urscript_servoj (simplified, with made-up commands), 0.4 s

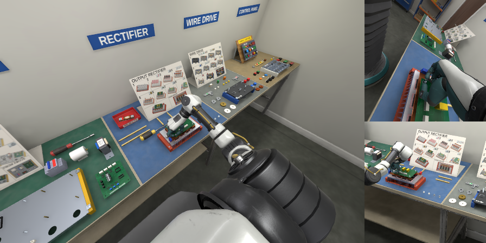R joints 14 36 94 78 -95 -69, 424 -312 79, 1 8 -100, 18 98 8, 6, tips 17 32 106, 18 62 108, 6 43 74, -10 40 66, -22 39 60. Torso joints 447. Base. Head -40 48. Camera 53 -55 699, 51 -43 -74, -64 -77 0
servoj([0.2508, 0.6329, 1.6323, 1.3534, -1.6537, -1.2124])
rq_move(240)
set_thumb([0.017, 0.032, 0.106])
set_index([0.018, 0.062, 0.108])
set_middle([0.006, 0.043, 0.074])
set_ring([-0.010, 0.040, 0.066])
set_little([-0.022, 0.039, 0.060])
set_torso([0.447])
set_base([0.000, 0.000, 0.0000])
set_head([-0.6964, 0.8345])

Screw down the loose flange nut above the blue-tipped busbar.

servoj([0.2593, 0.6295, 1.6188, 1.3571, -1.6641, -1.2232])
rq_move(252)
set_thumb([0.017, 0.035, 0.107])
set_index([0.018, 0.058, 0.108])
set_base([0.000, 0.000, 0.0006])
